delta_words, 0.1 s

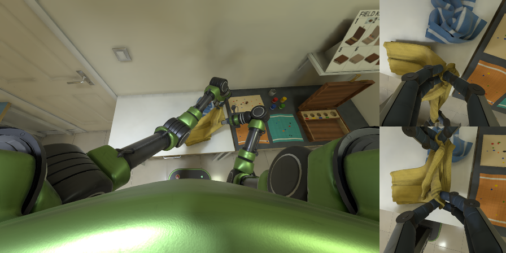R 239 748 367, -19 91 36, 95 7 31, 0, tips 0 -11 143, 12 2 146, -12 4 145. L 201 749 486, -7 100 -2, 95 8 31, 0, tips 0 7 144, 12 -8 146, -12 -6 147. Base. Head 0 66. Camera 1760, 0 91 40, 100 0 0

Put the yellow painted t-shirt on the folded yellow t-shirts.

R left 5 down 19 near 3 tipnear 1 tipright 3 open 1t500522488i500481489m500482489 L left 5 down 19 near 3 tipaway 1 tipright 2t500476485i500518490m500522488 B500500500
